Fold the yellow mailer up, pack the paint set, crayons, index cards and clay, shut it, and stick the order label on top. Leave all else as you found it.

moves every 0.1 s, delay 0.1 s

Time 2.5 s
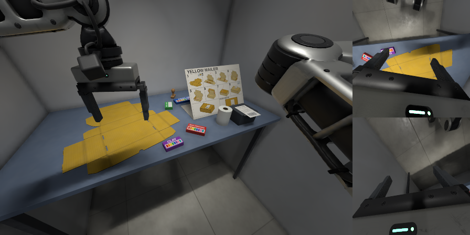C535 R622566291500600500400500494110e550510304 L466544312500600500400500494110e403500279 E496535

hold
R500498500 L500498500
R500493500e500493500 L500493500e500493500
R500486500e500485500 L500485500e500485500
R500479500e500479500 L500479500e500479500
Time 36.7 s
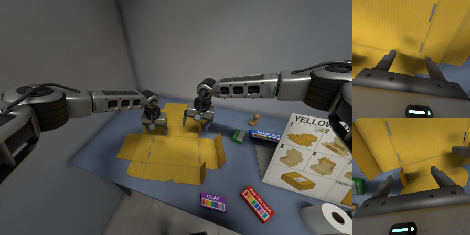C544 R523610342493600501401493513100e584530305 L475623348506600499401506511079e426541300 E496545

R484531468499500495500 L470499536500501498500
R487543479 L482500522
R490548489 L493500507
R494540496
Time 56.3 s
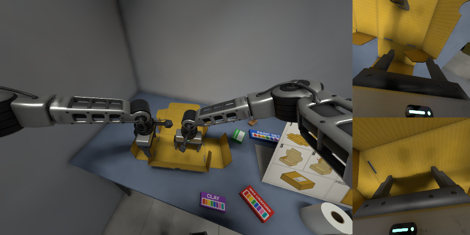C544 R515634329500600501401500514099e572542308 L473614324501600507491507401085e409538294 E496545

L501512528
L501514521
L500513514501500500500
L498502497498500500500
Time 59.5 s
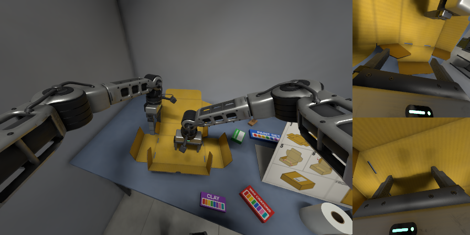C544 R514634328500600501401500512099e573542308 L476610346497596474488474404108e438542302 E496545

hold
L500503489496499500500
L500502479496497500500
L499504475496497500500
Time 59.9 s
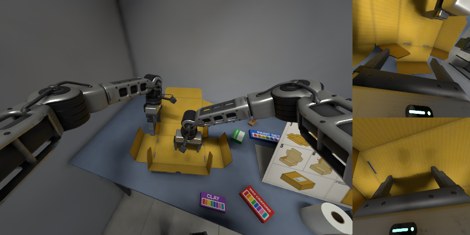C544 R514634328500600501401500512099e572541308 L476609344497596473489473404108e437542302 E496545

L497507475495499500500
L497511476
L497514476
L497518477494500501500
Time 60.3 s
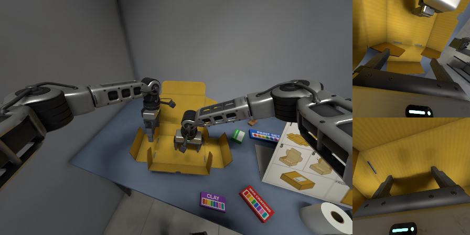C544 R514634329500600501401500512099e572542308 L475609335498596473491473404107e427541301 E496545

L497520480
L497518488
hold
L498513500
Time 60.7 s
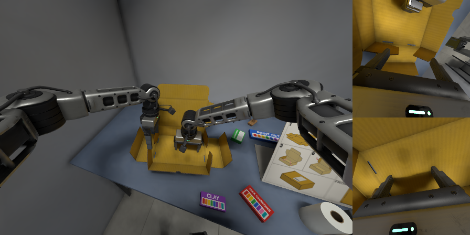C544 R514634329500600501401500512099e572542308 L474612329497596471491471405106e423542300 E496545

hold
hold
R503494498499501500460
R505476496499501500460
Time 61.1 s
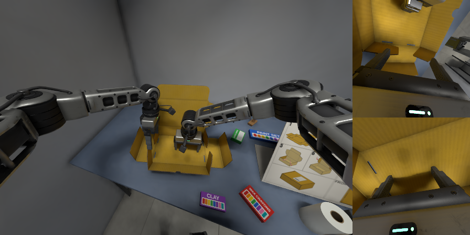C544 R515634329500600501401500512100e572542308 L474612328497596471491471405106e423543299 E496545

R511462493500500501460
R519462485500500501460
R524467482499500500460
R526470480499499500475
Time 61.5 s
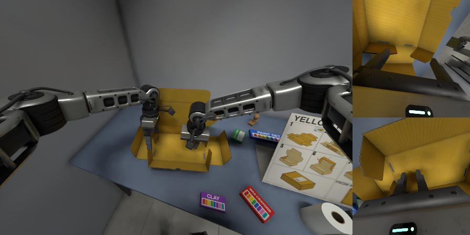C544 R521619323500600501401499512014e581533306 L474613328497595470491470405107e423543299 E496545

R526475475e529480485
R524480470500499499500
R520488464499499499500
R516498461499499500500
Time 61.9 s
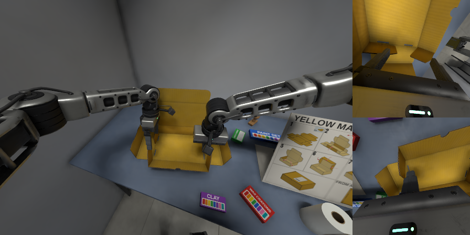C544 R531608311500600501401500511000e594524299 L474613328497595470491470405107e423543299 E496545

R512512463499499500500
R507521471
R503517492
R501509514500499500500
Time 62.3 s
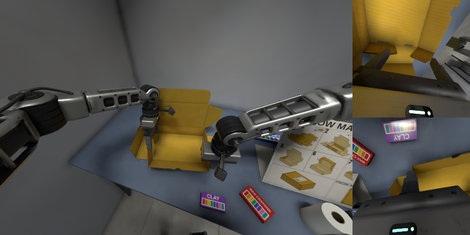C544 R536614297500600500400500510000e601527295 L474613328497595470491470405107e423543299 E496545

R501504526
R502502528
R502506529e494499504
R502512527 L499507500
